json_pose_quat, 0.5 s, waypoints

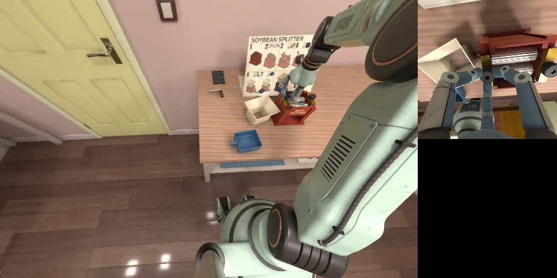R 478 -178 146, -1 0 -100, -59 -80 0, 21, tips 0 -18 146, 16 9 146, -16 10 146. Base. Camera 37 207 620, 46 -2 -89, -5 -100 0
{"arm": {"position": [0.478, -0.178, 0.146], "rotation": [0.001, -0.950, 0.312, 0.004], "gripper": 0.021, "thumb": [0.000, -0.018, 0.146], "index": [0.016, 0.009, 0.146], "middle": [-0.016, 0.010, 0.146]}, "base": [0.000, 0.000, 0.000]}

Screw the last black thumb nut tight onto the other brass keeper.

{"arm": {"position": [0.478, -0.178, 0.147], "rotation": [-0.002, -0.662, 0.749, 0.003], "gripper": 0.006, "thumb": [0.000, 0.003, 0.134], "index": [-0.011, -0.007, 0.127], "middle": [0.010, -0.006, 0.128]}}
